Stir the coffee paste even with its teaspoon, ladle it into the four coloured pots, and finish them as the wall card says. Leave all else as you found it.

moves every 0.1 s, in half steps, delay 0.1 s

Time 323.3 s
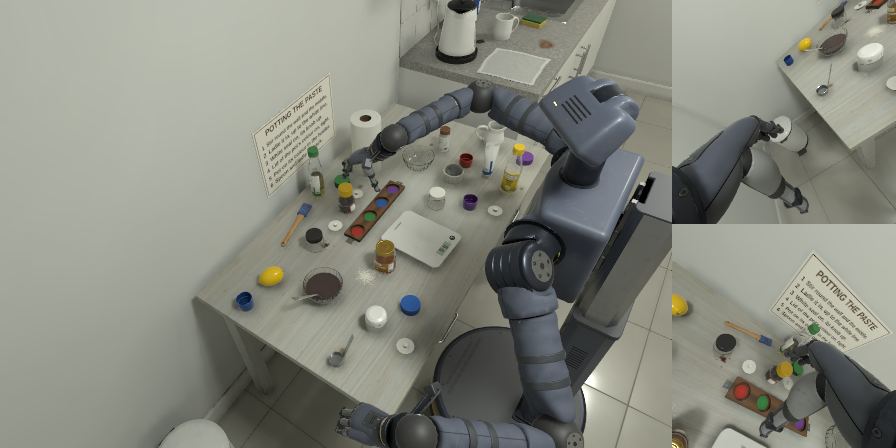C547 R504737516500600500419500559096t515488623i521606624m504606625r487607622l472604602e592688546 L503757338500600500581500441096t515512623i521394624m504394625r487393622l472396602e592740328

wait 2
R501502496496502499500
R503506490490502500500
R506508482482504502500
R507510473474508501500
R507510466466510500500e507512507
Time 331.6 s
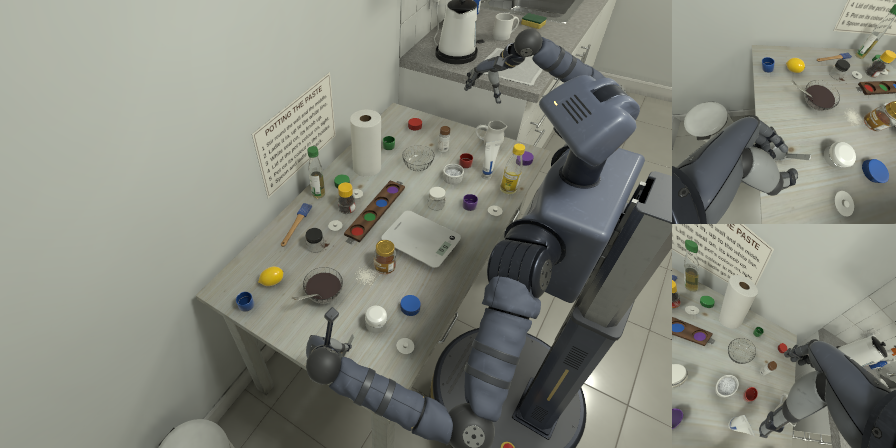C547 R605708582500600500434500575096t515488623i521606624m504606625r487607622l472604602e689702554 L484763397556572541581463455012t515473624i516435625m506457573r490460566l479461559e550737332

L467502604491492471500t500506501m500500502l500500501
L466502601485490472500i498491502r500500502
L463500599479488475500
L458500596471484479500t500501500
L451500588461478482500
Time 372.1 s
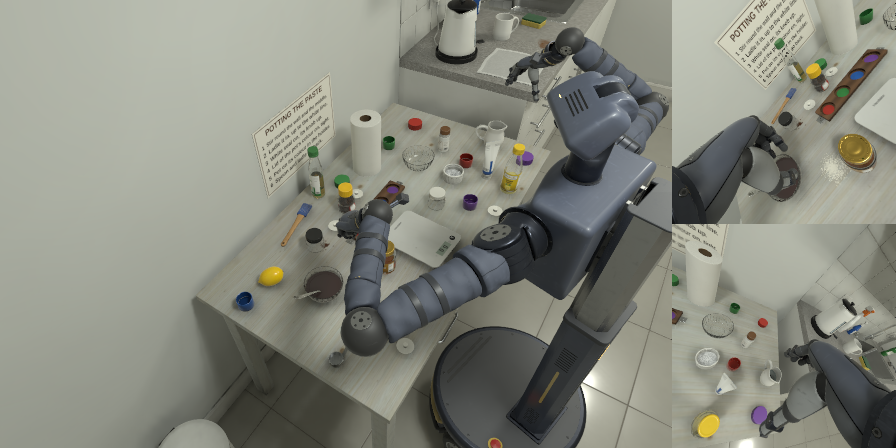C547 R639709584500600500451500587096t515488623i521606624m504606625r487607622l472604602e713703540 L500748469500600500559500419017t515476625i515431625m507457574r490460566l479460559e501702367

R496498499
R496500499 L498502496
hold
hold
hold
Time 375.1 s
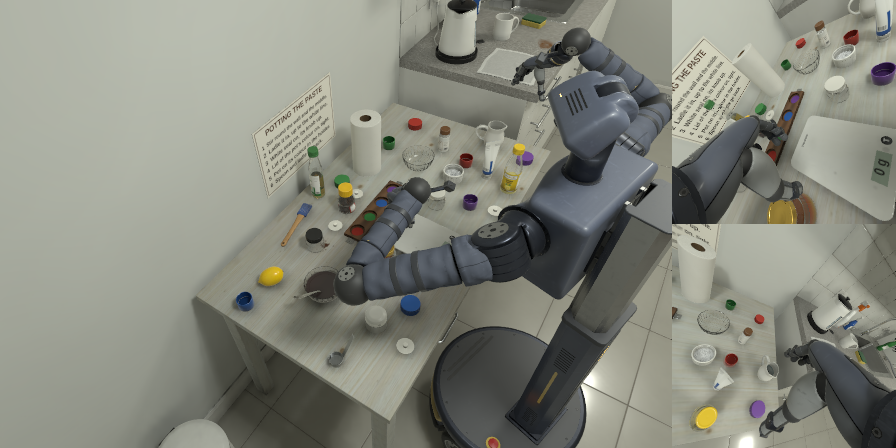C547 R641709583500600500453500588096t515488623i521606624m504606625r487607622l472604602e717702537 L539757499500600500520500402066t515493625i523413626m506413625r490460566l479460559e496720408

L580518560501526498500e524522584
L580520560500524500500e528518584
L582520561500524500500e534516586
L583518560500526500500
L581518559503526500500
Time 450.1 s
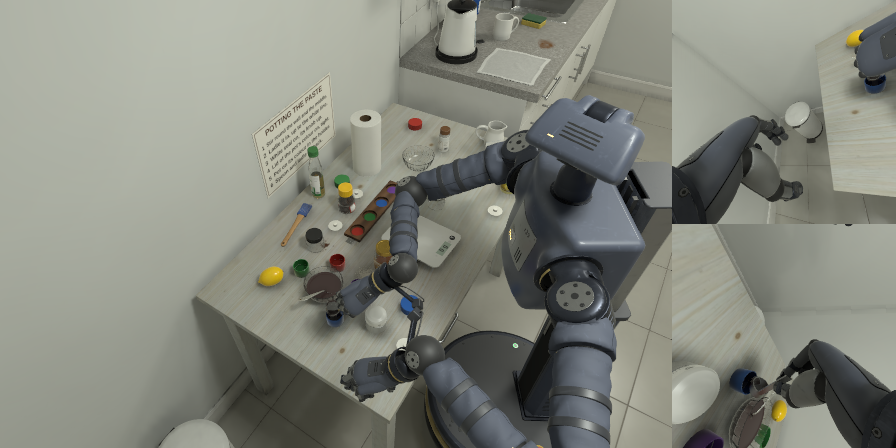C547 R489765426458578546430504429000t517541624i517551625m506545562r490543556l478542551e540734498 L504748360500600501599500486066t515494625i524412626m507413625r490460566l479460559e576700290

R495488534442540502500
R503494534443540508500
R505498534443540513500
R509502531449536515500e557542534
R511504525458530514500
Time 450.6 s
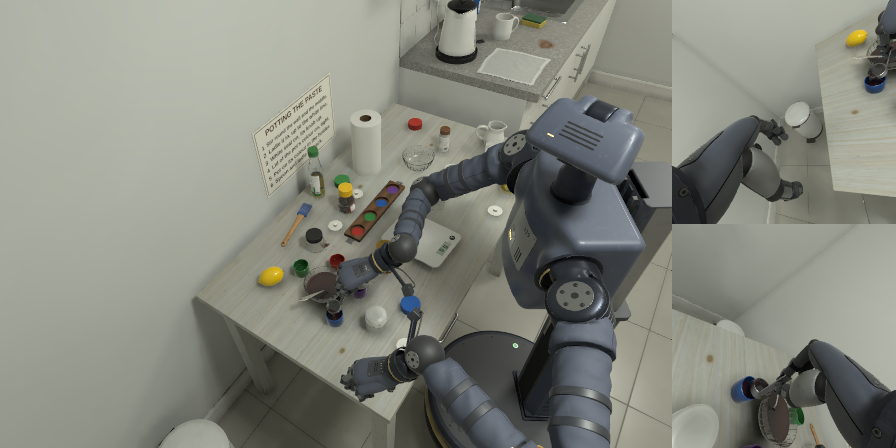C547 R489764433464592513411470466000t516541624i517551625m506545562r490543556l478542551e552745509 L504748360500600501599500486066t515494625i524412626m507413625r490460566l479460559e576700290

R508504516469522512500
R506504509481514509500
hold
R502500501499502502500
hold
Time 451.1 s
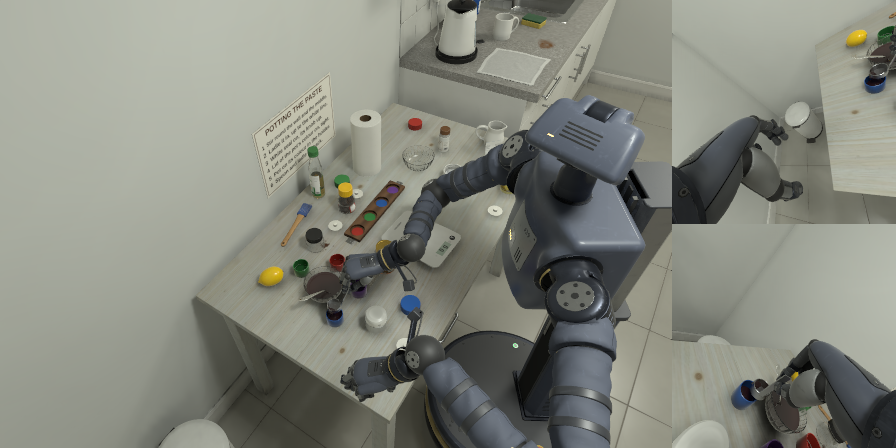C547 R490764436458591500410458486000t516541624i517551625m506545562r490543556l478542551e562751513 L504748360500600500599500486066t515494625i524412626m507413625r490460566l479460559e576700290

hold
hold
hold
hold
hold
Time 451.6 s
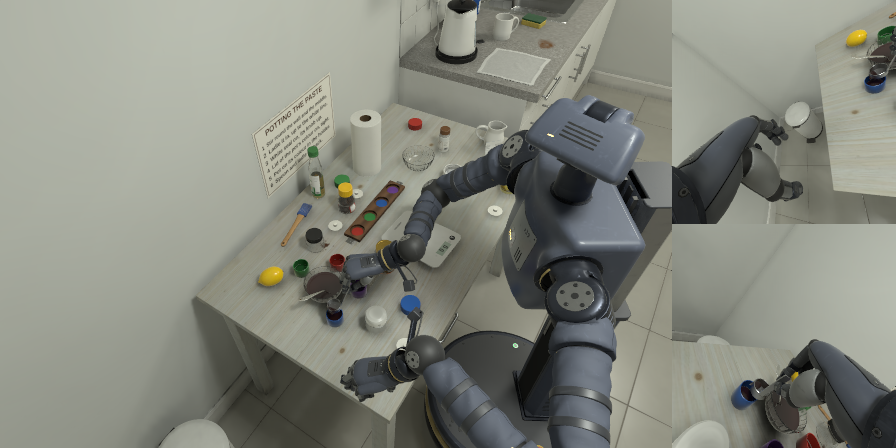C547 R490764436458591500410458486000t516541624i517551625m506545562r490543556l478542551e562751513 L504748360500600500599500486066t515494625i524412626m507413625r490460566l479460559e576700290

Ri507468481
hold
hold
hold
hold
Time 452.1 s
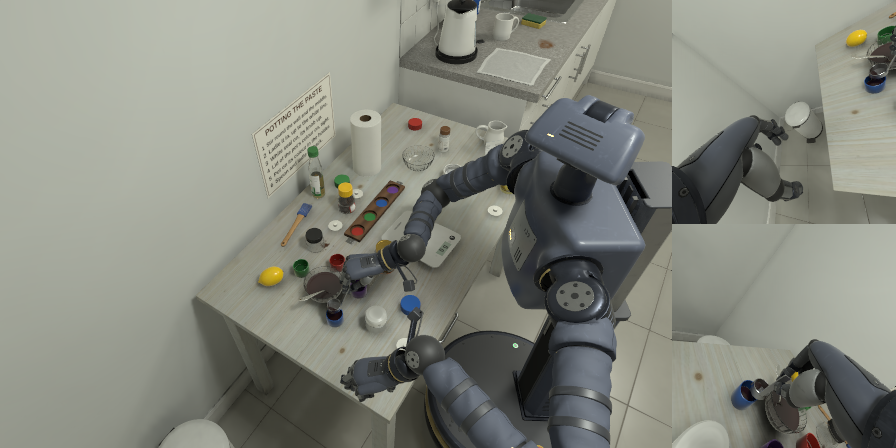C547 R490764436458591500410458486000t516541624i517551625m506545562r490543556l478542551e562751513 L504748360500600500599500486066t515494625i524412626m507413625r490460566l479460559e576700290

hold
hold
R500500500498500499500
R500498503494500501500
R501496506488500503500
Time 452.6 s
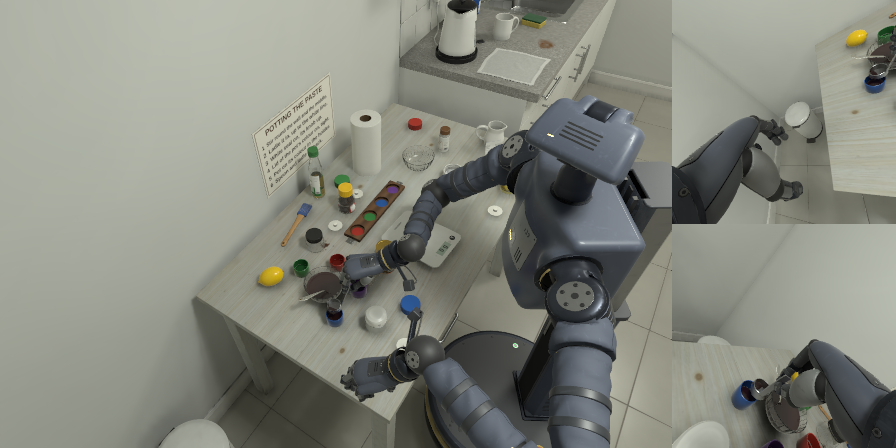C547 R490764436458591499410458487000t516541624i517551625m506545562r490543556l478542551e562751513 L504748360500600500599500486066t515494625i524412626m507413625r490460566l479460559e576700290

R498494513483510507500
R491494523480522510500
R483494534484540508500
R478498544491556506500e501522454
R475498548496568505500e488518435
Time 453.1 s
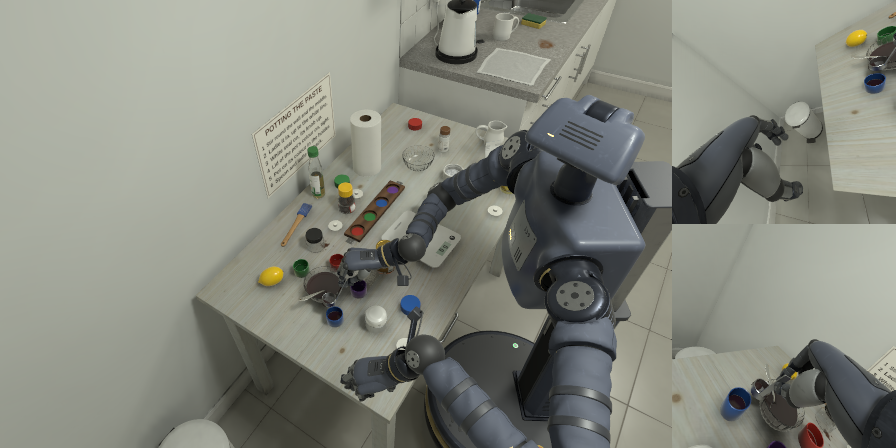C547 R487763442451587497413452512000t516541624i517551625m506545562r490543556l478542551e566755512 L504748360500600500599500486066t515494625i524412626m507413625r490460566l479460559e576700290

R471500551499572502500e481514427
R476506547495566504500t504530484e486512433
R484512540489556512500e498512452
R495522531481538523500e520518480
R502532521473522535500e539524504
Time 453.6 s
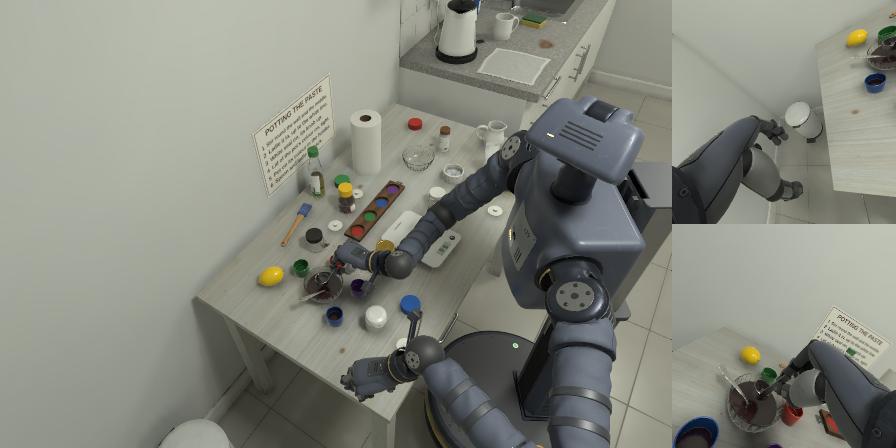C547 R482765454450585518437450559000t516541624i517551625m506545562r490543556l478542551e564759497 L504748360500600500599500486066t515494625i524412626m507413625r490460566l479460559e576700290

R509540511471510541500e552526517
R511544505472504542500e552522520
R510542503478502534500e543516516
R507538500486500522500e529510508
R503532500495500511500
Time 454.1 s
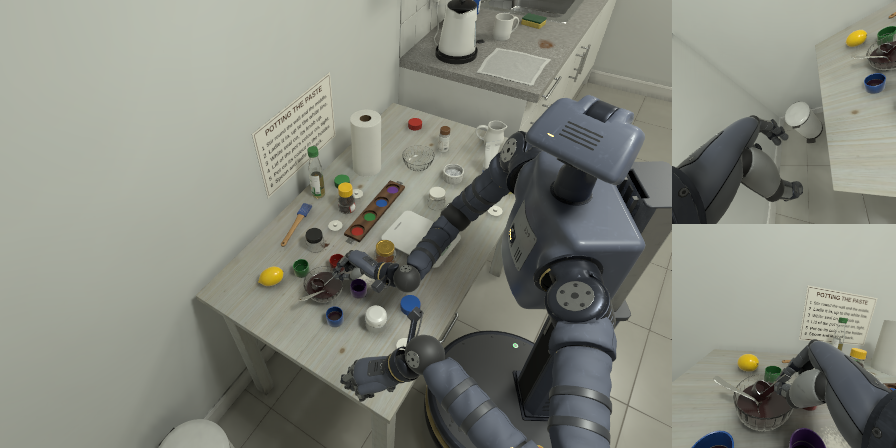C547 R483774456426567505458449575000t515541624i517551625m506545562r490543556l478542551e576765500 L504748360500600500599500486066t515494625i524412626m507413625r490460566l479460559e576700290

R502526501
R500516500
R500510500
hold
hold
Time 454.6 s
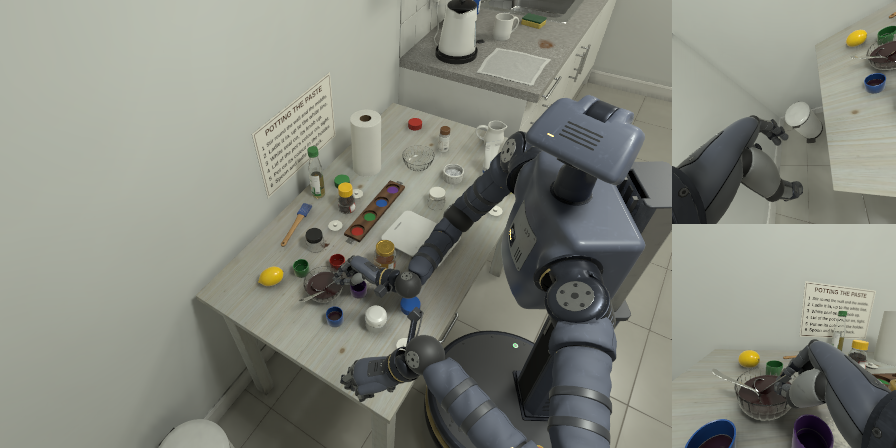C547 R483779456424565504460448576000t515541624i517551625m506545562r490543556l478542551e578766500 L504748360500600500599500486066t515494625i524412626m507413625r490460566l479460559e576700290

R500498500501500496500
R498496499505500489500
R495490496514500481500
R494486495520500472500
R494484495521500468500
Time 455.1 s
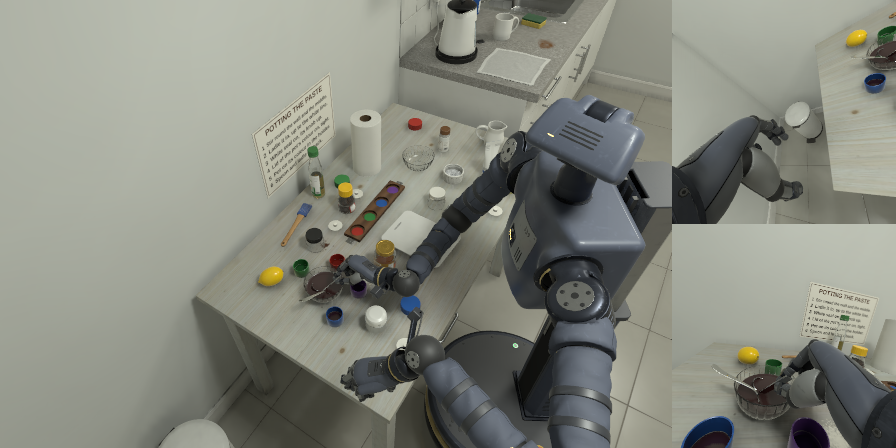C547 R483778456431572508455448572000t515541624i517551625m506545562r490543556l478542551e576765499 L504748360500600500599500486066t515494625i524412626m507413625r490460566l479460559e576700290

R495482496518500471500e466486485
R497482498513500482500
R498480499505500494500
R502480501499500502500
R502478504495500506500
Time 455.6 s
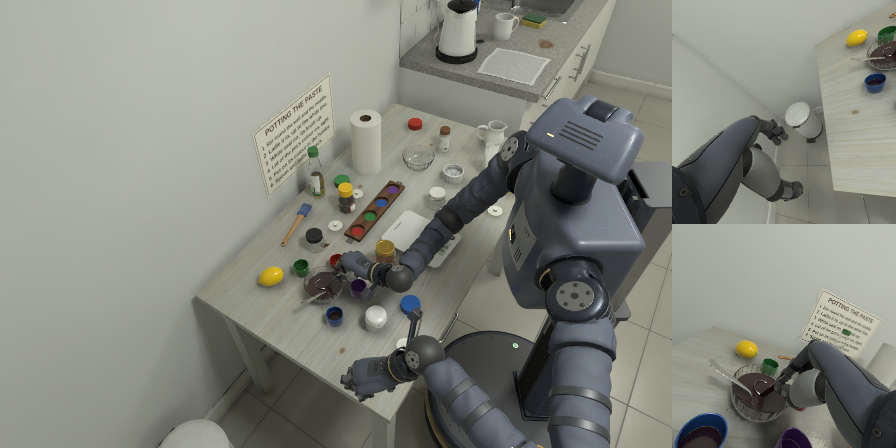C547 R482774455444581517446449566000t515541624i517551625m506545562r490543556l478542551e570763495 L504748360500600500599500486066t515494625i524412626m507413625r490460566l479460559e576700290

R502480504495500506500
R500482500
R498480499500500500500
R498478499504500495500
R496478499508500489500
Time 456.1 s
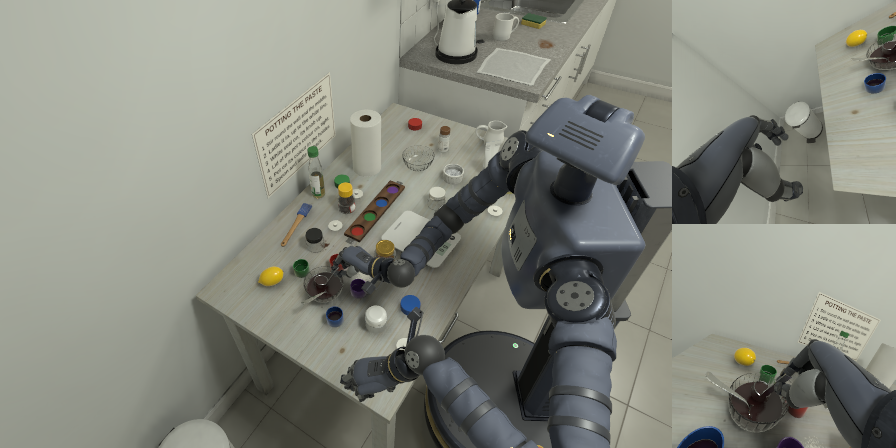C547 R482769456442580515447449567000t515541624i517551625m506545562r490543556l478542551e570762496 L504748360500600500599500486066t515494625i524412626m507413625r490460566l479460559e576700290

R493478500512500484500
R492476501514500481500
R493480500514500481500
R493484500511500485500t506530485
R496490499507500490500
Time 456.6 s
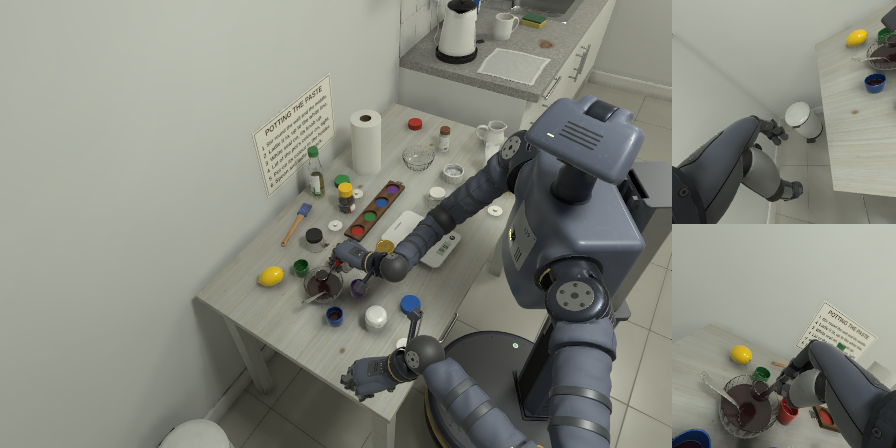C547 R481764456455586524439450562000t515541624i517551625m506545562r490543556l478542551e563759493 L504748360500600500599500486066t515494625i524412626m507413625r490460566l479460559e576700290

hold
R502500501501500498500
R502500501
hold
hold
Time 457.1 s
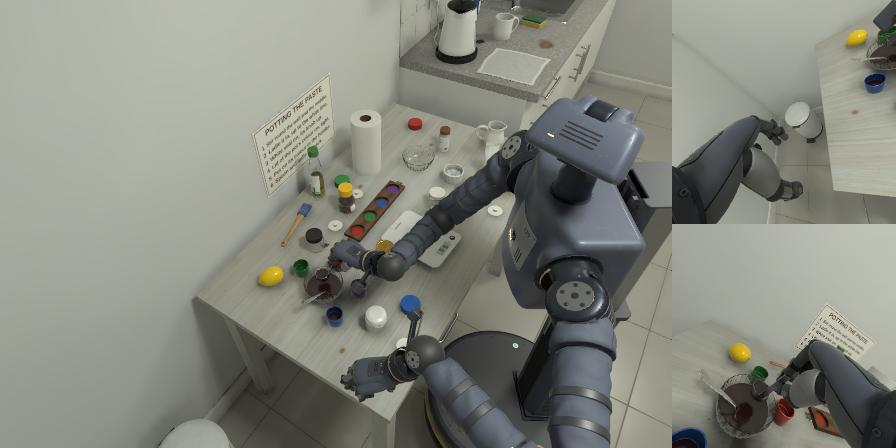C547 R481763456458587526437451561000t515541624i517551625m506545562r490543556l478542551e561758492 L504748360500600500599500486066t515494625i524412626m507413625r490460566l479460559e576700290

hold
hold
hold
hold
hold
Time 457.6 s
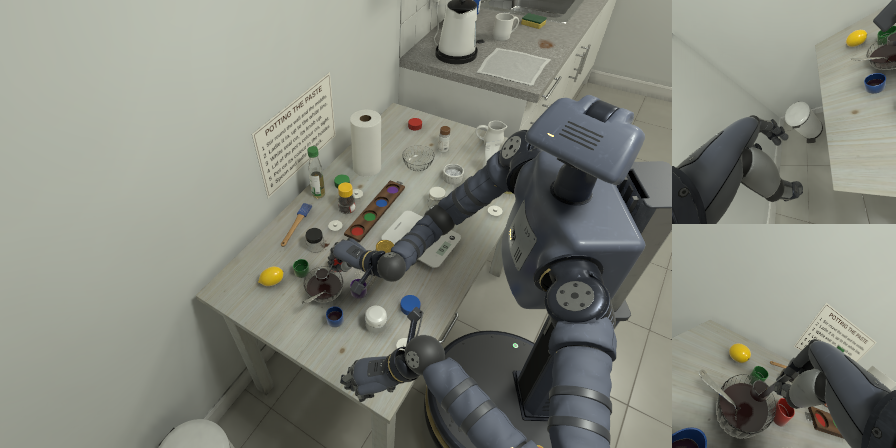C547 R481763456457587526437451561000t515541624i517551625m506545562r490543556l478542551e561758492 L504748360500600500599500486066t515494625i524412626m507413625r490460566l479460559e576700290

hold
R500500500
hold
hold
hold
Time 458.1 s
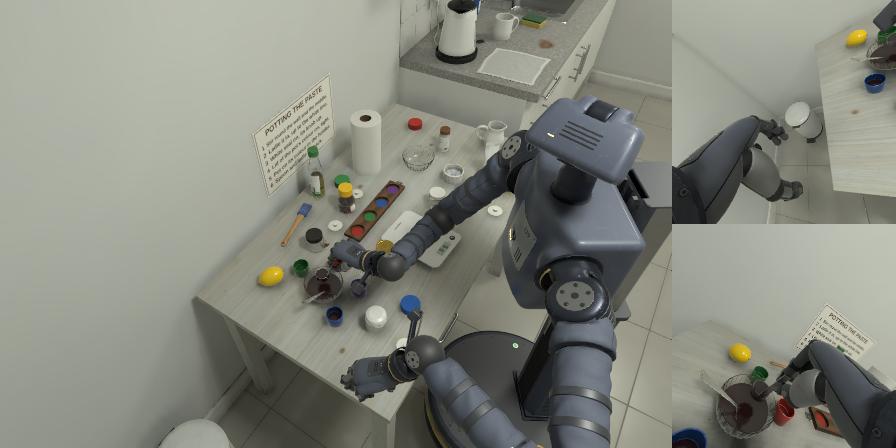C547 R481763456457587526437451561000t515541624i517551625m506545562r490543556l478542551e561758492 L504748360500600500599500486066t515494625i524412626m507413625r490460566l479460559e576700290

hold
hold
hold
hold
hold
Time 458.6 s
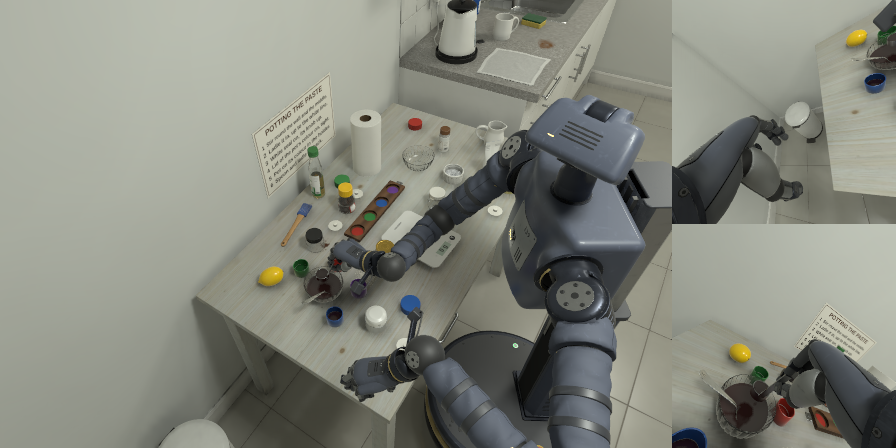C547 R481763456457587526437451561000t515541624i517551625m506545562r490543556l478542551e561758492 L504748360500600500599500486066t515494625i524412626m507413625r490460566l479460559e576700290

hold
hold
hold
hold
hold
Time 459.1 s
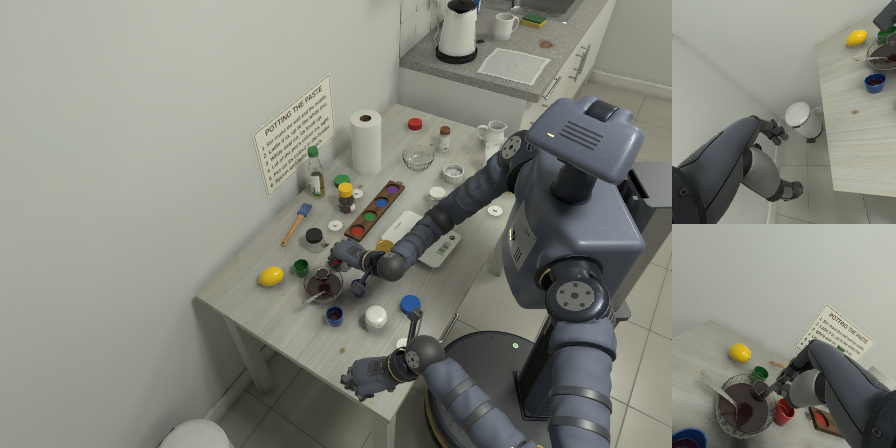C547 R481763456457587526437451561000t515541624i517551625m506545562r490543556l478542551e561758492 L504748360500600500599500486066t515494625i524412626m507413625r490460566l479460559e576700290

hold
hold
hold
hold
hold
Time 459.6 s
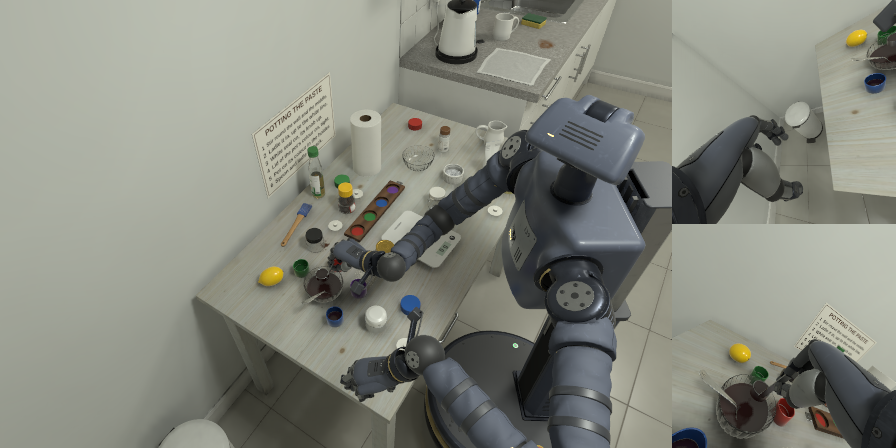C547 R481763456457587526437451561000t515541624i517551625m506545562r490543556l478542551e561758492 L504748360500600500599500486066t515494625i524412626m507413625r490460566l479460559e576700290

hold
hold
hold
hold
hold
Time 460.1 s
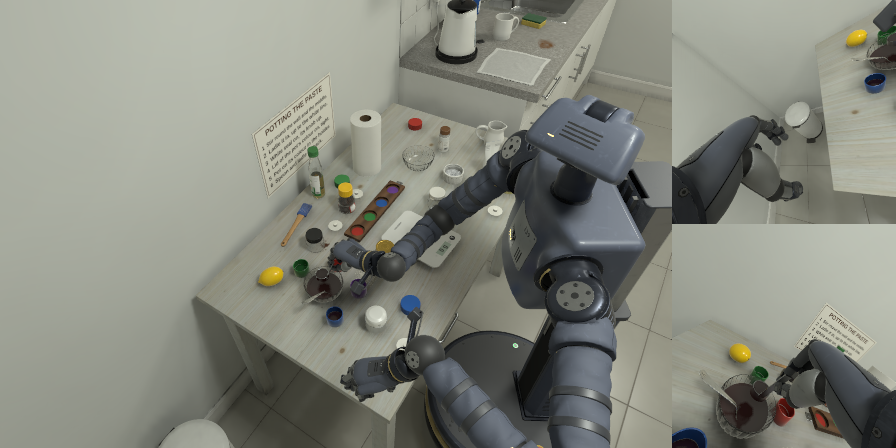C547 R481763456457587526437451561000t515541624i517551625m506545562r490543556l478542551e561758492 L504748360500600500599500486066t515494625i524412626m507413625r490460566l479460559e576700290

R508500503500494500500e502500518
R517500507499486502500
R532498513499470502500
R546500518499458502500
R557500524498446503500
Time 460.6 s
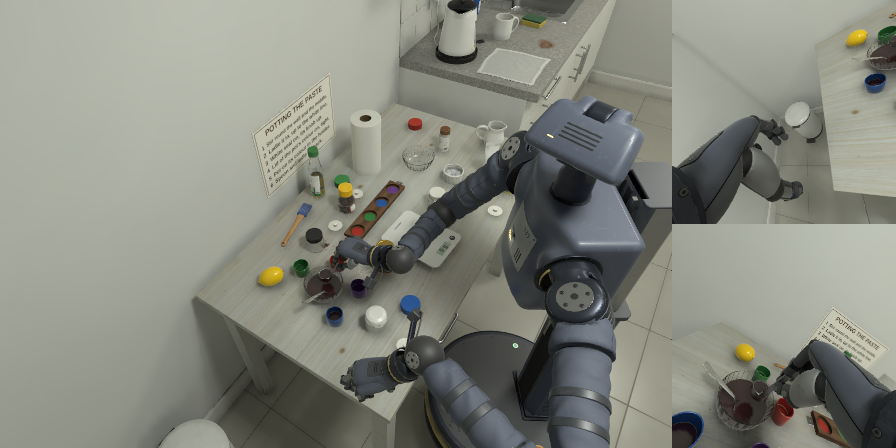C547 R485763458453586519429451550000t515541624i517551625m506545562r490543556l478542551e565759499 L504748360500600501599500486066t515494625i524412626m507413625r490460566l479460559e576700290

R565500527498438503500e576470641
R566502528498436503500e579444651
R566506525498438503500e579424643
R559510521497440500500
R552510517502442497500
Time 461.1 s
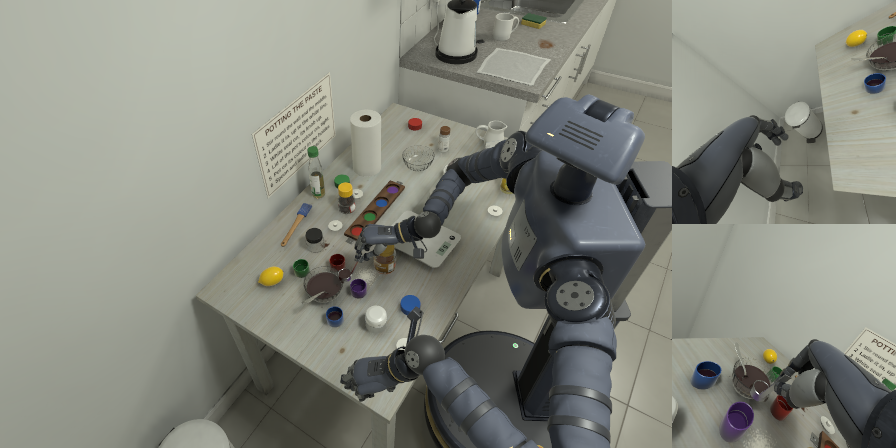C547 R502764463449585490414449507000t515541624i517551625m506545562r490543556l478542551e584749534 L504748360500600500599500486066t515494625i524412626m507413625r490460566l479460559e576699290

R533506509513446492500
R514502501524452490500
R497494488537458490500
R488488476547460490500
R488488469552462493500
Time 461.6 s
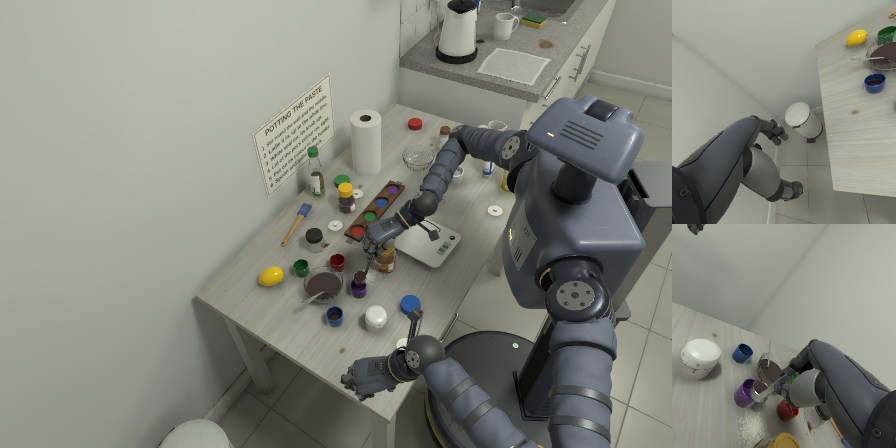C547 R508765463462592489418461459000t515541624i517551625m506545562r490543556l478542551e586730550 L504748360500600500599500486066t515494625i524412626m507413625r490460566l479460559e576699290

R492492470552464496500
R499496470554464500500e421484465
R503500468554462504500e425486461
R508506469554462507500e434492458
R514508471552464510500e444496457
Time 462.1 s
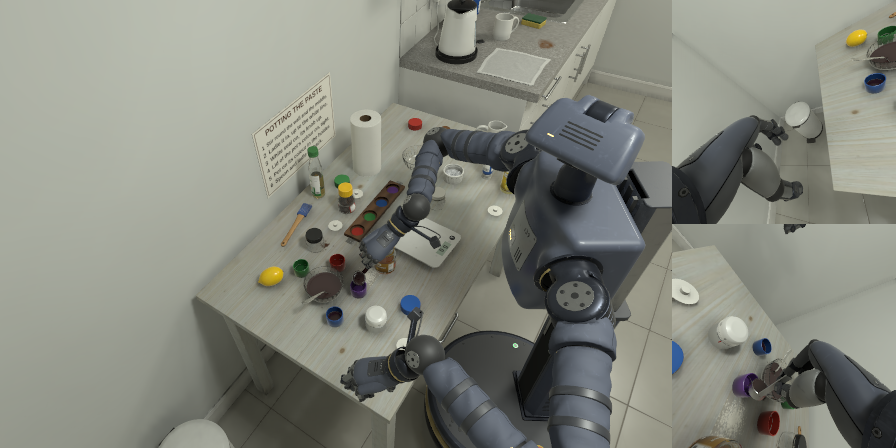C547 R507764456461590521438492422000t515541624i517551625m506545562r490543556l478542551e565725543 L504748360500600500599500486066t515494625i524412626m507413625r490460566l479460559e576700290

R519512474551464515500e453500459
R521516478550464519500e461504462
R524520483548464522500
R527520487547464524500
R529518491545464527500
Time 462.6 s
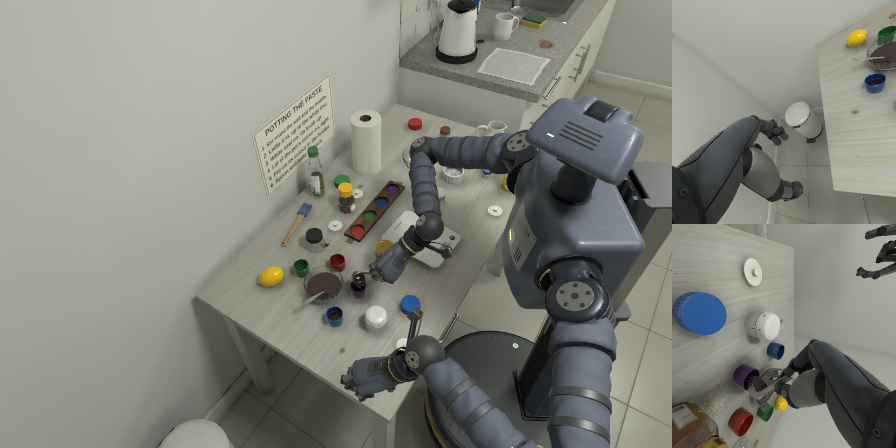C547 R511767451437566542465525409000t515541624i517551625m506545562r490543556l478542551e554725532 L504748360500600500599500486066t515494625i524412626m507413625r490460566l479460559e576700290

R528518495544464532500
R530520499543468533500
R528520503542472538500e496516482
R523522499541478539500
R517522497536484539500
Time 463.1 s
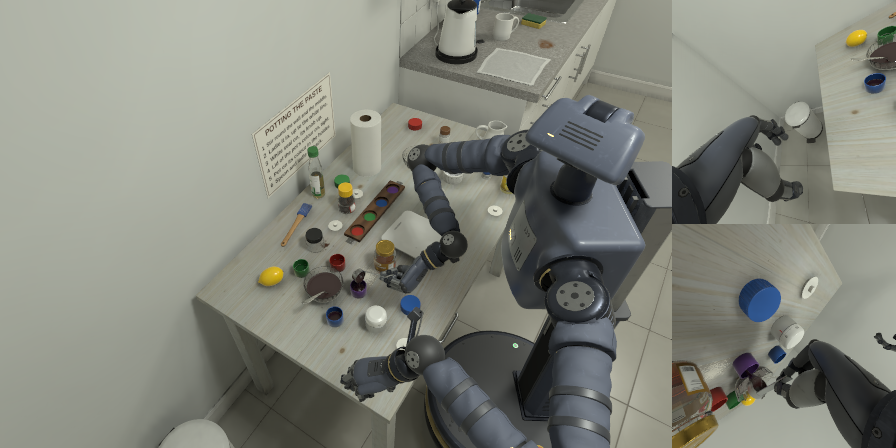C547 R517770450411525538479552417000t516541624i517551625m506545562r490543556l478542551e552729527 L504748360500600500599500486066t515494625i524412626m507413625r490460566l479460559e576700290

R512518497528492533500
R507514497521498525500
R504508498512500514500
R501504498505500506500
hold
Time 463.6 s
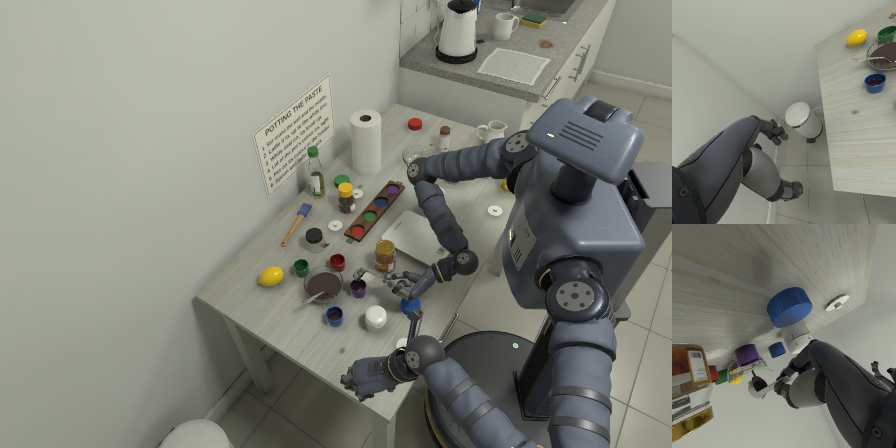C547 R519773449407497536470563428000t515541624i517551625m506545562r490543556l478542551e551736520 L504748360500600500599500486066t515494625i524412626m507413625r490460566l479460559e576700290

hold
hold
hold
hold
hold
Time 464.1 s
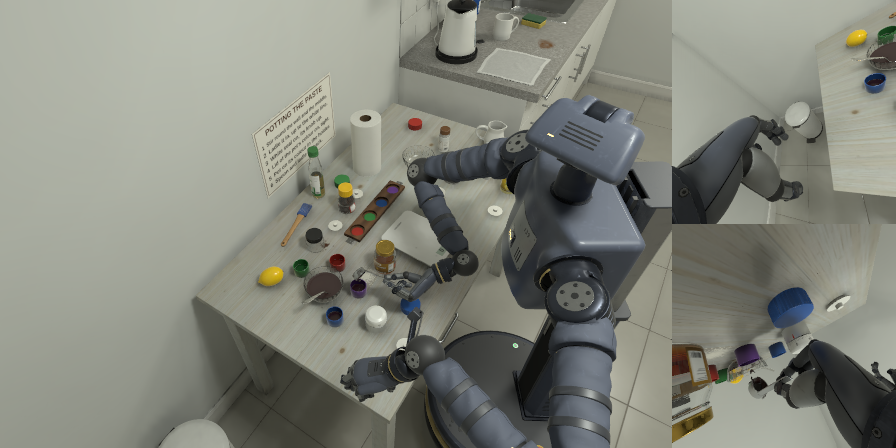C547 R519773449407496536470563428000t515541624i517551625m506545562r490543556l478542551e551736520 L504748360500600500599500486066t515494625i524412626m507413625r490460566l479460559e576700290

hold
hold
hold
hold
hold
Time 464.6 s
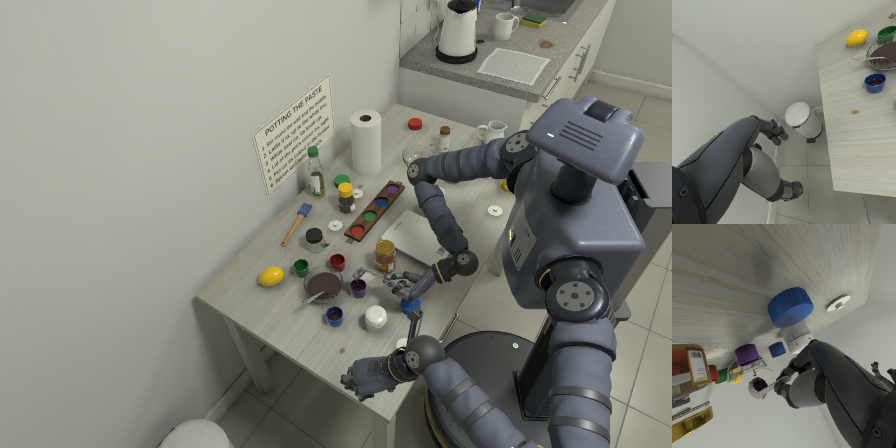C547 R519773449407496536470563428000t515541624i517551625m506545562r490543556l478542551e551736520 L504748360500600500599500486066t515494625i524412626m507413625r490460566l479460559e576700290

hold
hold
Rt507530485i507467480
R499496502496500495500
R498492503489500487500
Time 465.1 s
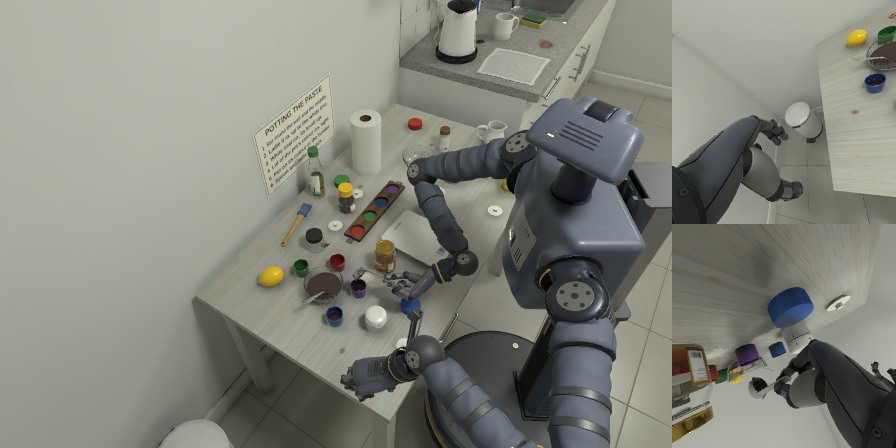C547 R519773449407497536470563428000t516541624i517551625m506545562r490543556l478542551e551736520 L504748360500600500599500486066t515494625i524412626m507413625r490460566l479460559e576700290

R492486504480504476500
R488480503470508466500e499466532
R482476502460516459500e499464529
R476474500456524458500
R473476500452532460500
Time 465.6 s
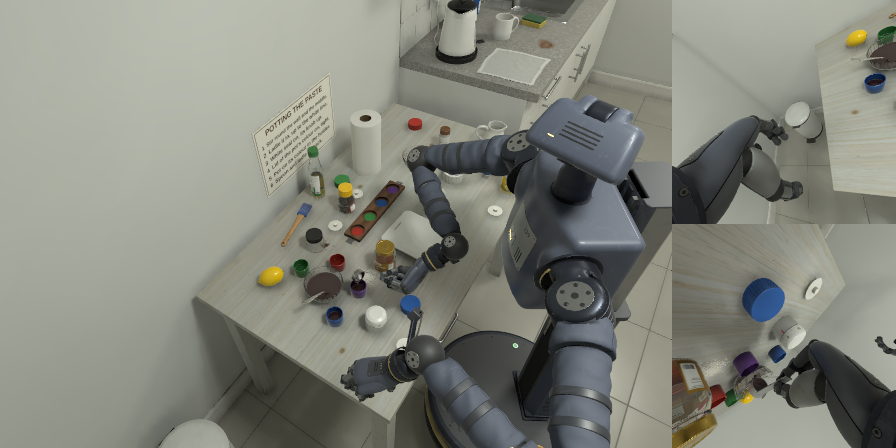C547 R516770450414532540479549415000t516541624i517551625m506545562r490543556l478542551e551729527 L504748360500600500599500486066t515494625i524412626m507413625r490460566l479460559e576700290

R472478502451536462500
R471480506450538467500
R469478512449540471500
R472478519447540474500
R476480522445540480500e535490540
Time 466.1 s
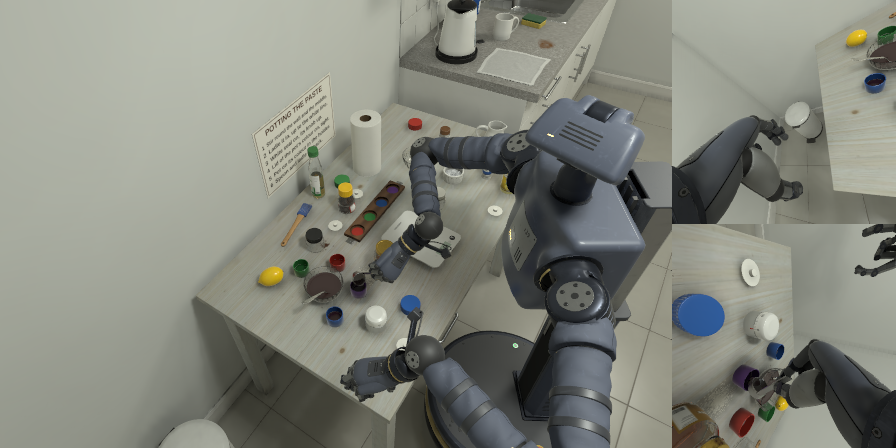C547 R510766451445574539459517410000t516541624i517551625m506545562r490543556l478542551e554726533 L504748360500600501599500486066t515494625i524412626m507413625r490460566l479460559e576700290

R482484529445540485500
R485488531442540488500
R491494533441540492500
R497498535444538496500
R503502534448536500500
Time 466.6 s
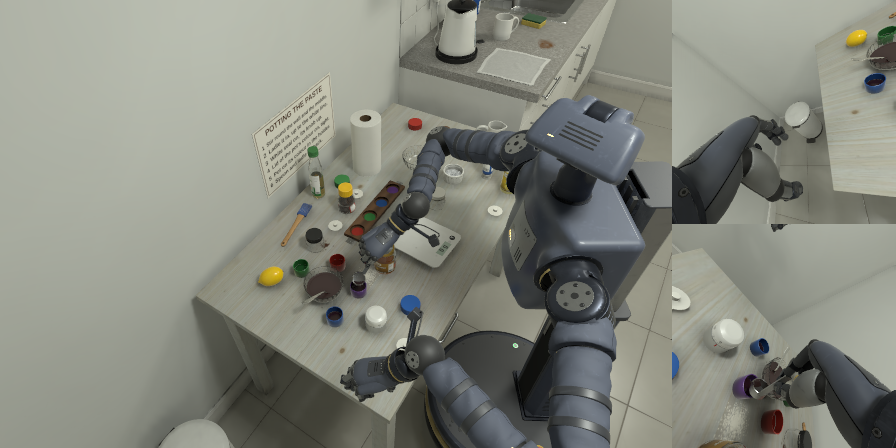C547 R506763458465593510429481432000t516540624i517551625m506545562r490543556l478542551e568725544 L504748360500600501599500486066t515494625i524412626m507413625r490460566l479460559e576700290

R506504529454530502500
R506504519468522504500
R502502511480514503500
R501502506490506503500
hold
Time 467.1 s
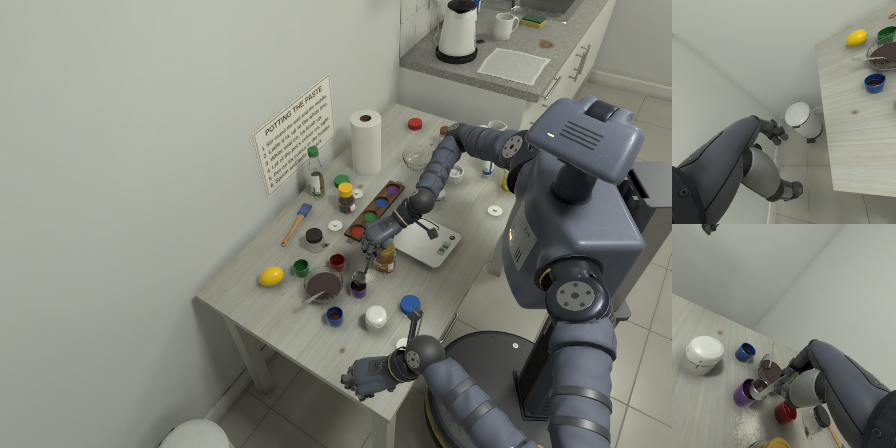C547 R507764463463592488418462458000t516540624i517551625m506545562r490543556l478542551e583728550 L504748360500600500599500486066t515494625i524412626m507413625r490460566l479460559e576700290

R500500500
hold
hold
hold
hold
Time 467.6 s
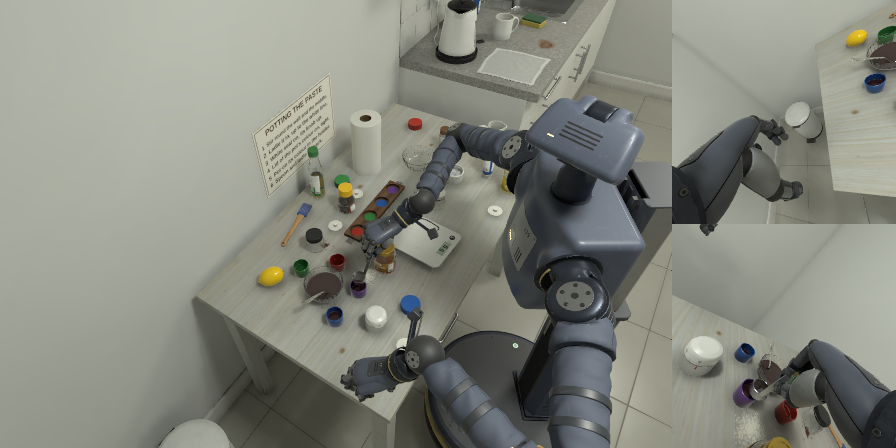C547 R507764463462592488418461458000t516540624i517551625m506545562r490543556l478542551e584728551 L504748360500600500599500486066t515494625i524412626m507413625r490460566l479460559e576700290

hold
hold
hold
R496498499496506499500
R490498497487514501500
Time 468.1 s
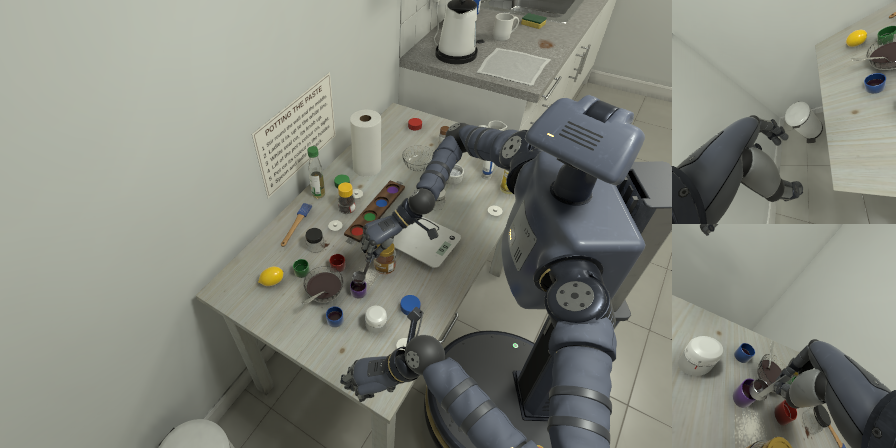C547 R507764463462592488418461458000t516540624i517551625m506545562r490543556l478542551e584728550 L504748360500600500599500486066t515494625i524412626m507413625r490460566l479460559e576700290

R479496495480524503500
R470496493478536506500
R458496490480550508500e481572442
R452498485485560507500
R444498482494566505500
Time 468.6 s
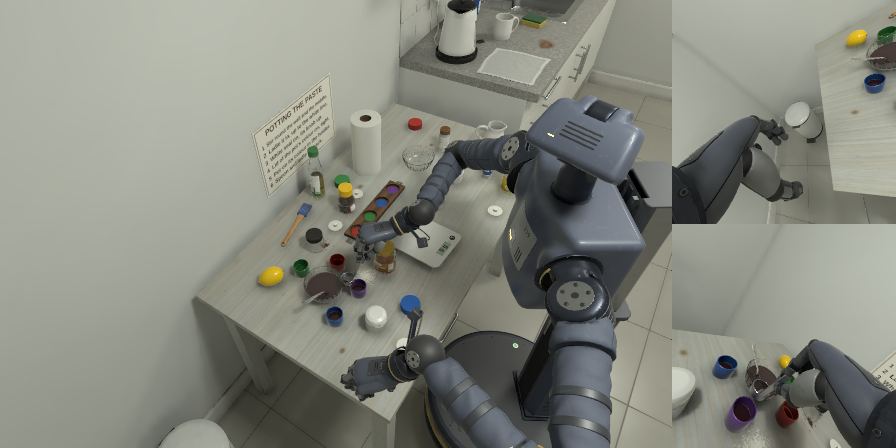C547 R499763461454588486412453493000t516540624i517551625m506545562r490543556l478542551e583739543 L504748360500600500599500486066t515494625i524412626m507413625r490460566l479460559e576700290

R442498481499570502500
R444498479500572500500e429558355
R446500479499570502500e433534363
R458508482493558510500e456522390
R472516487486544517500e486518423
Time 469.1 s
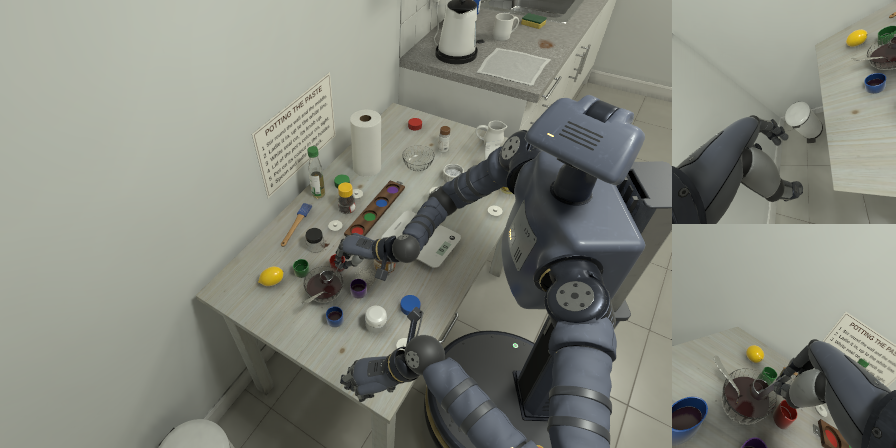C547 R484763457452587513426452547000t516540624i517551625m506545562r490543556l478542551e567757510 L504748360500600500599500486066t515494625i524412626m507413625r490460566l479460559e576700290

R488526496477528528500e517522466
R500534500472514539500e542524500
R509542504472506542500e552524517
R510542503475502538500
R507540500482500529500
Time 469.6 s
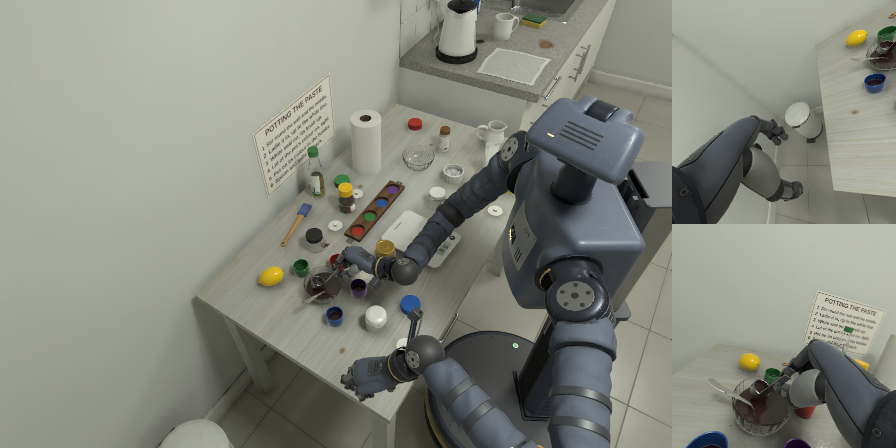C547 R482771456431572505452448570000t516540624i517551625m506545562r490543556l478542551e572762502 L504748360500600500599500486066t515494625i524412626m507413625r490460566l479460559e576700290

R504536501490500517500
R502528501
R502522501499500502500t505530485
R500514500
R500508500
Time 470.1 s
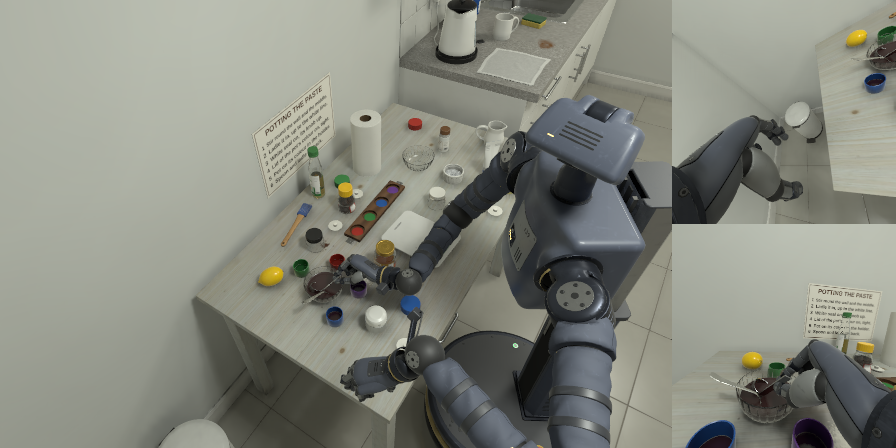C547 R483779456423564501457448574000t516541624i517551625m506545562r490543556l478542551e578765503 L504748360500600500599500486066t515494625i524412626m507413625r490460566l479460559e576700290

R500504500
hold
hold
hold
R500498500502500497500
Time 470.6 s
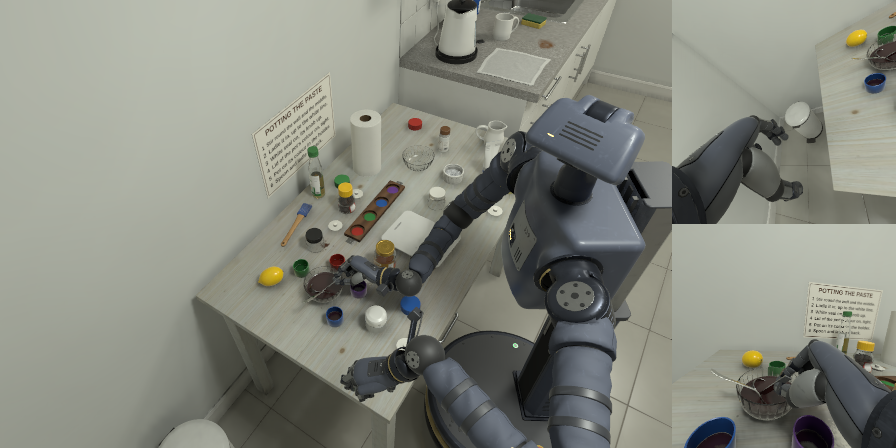C547 R483780456423564500457448574000t516541624i517551625m506545562r490543556l478542551e578765502 L504748360500600500599500486066t515494625i524412626m507413625r490460566l479460559e576700290

R498494499507500490500
R497488498512500479500
R495486496518500471500e470490491
R494484495521500468500
R494482495521500468500
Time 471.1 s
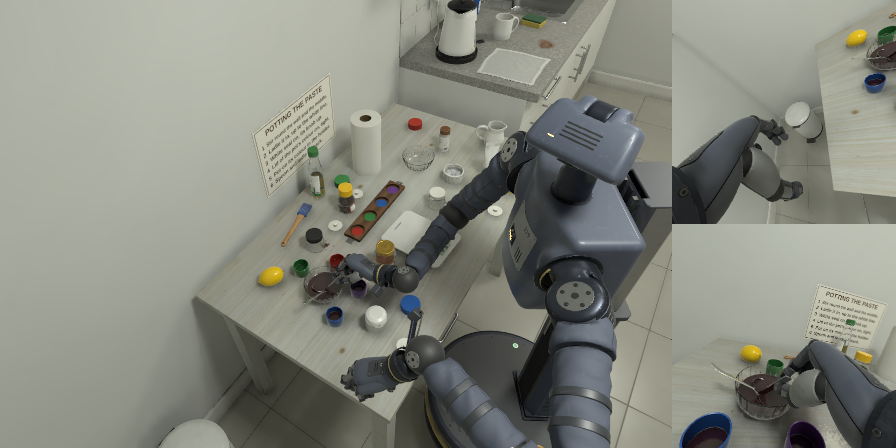C547 R482778456434575508449448568000t516541624i517551625m506545562r490543556l478542551e575764501 L504748360500600500599500486066t515494625i524412626m507413625r490460566l479460559e576700290

R495480496515500479500
R497480498508500489500
R500480500
R502480501500500500500
R502480501
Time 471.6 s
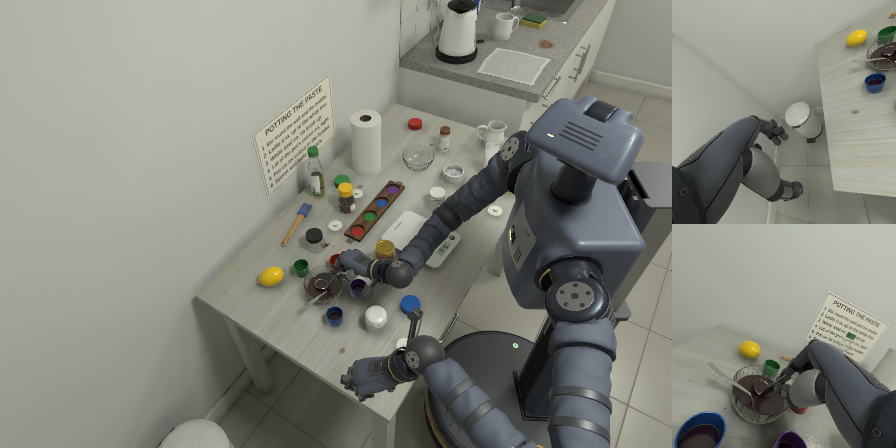C547 R482773455445582515441450563000t516541624i517551625m506545562r490543556l478542551e569762498 L504748360500600500599500486066t515494625i524412626m507413625r490460566l479460559e576700290

R500480500
R498480499
R497478500501500498500
R496478502505500494500
R494478501508500489500e475486494
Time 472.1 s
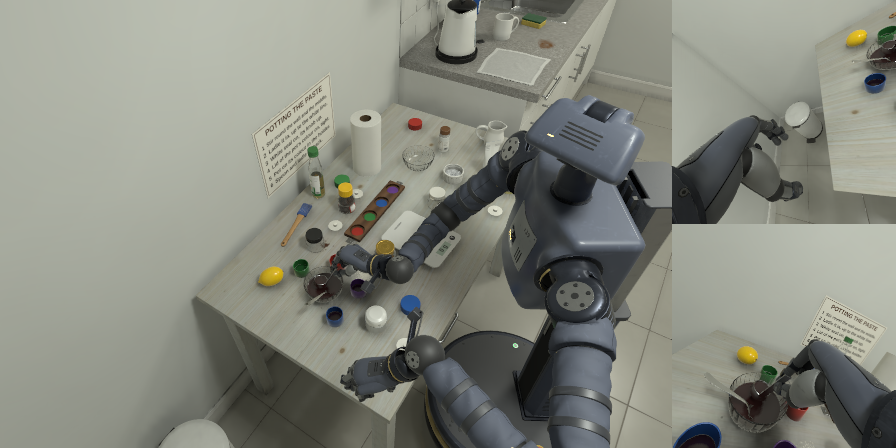C547 R482768456446583516441450563000t516541624i517551625m506545562r490543556l478542551e567761497 L504748360500600500599500486066t515494625i524412626m507413625r490460566l479460559e576700290

R493478500511500485500
R493478500511500485500
R496484499508500489500
R499492502505500494500
R499496502502500497500
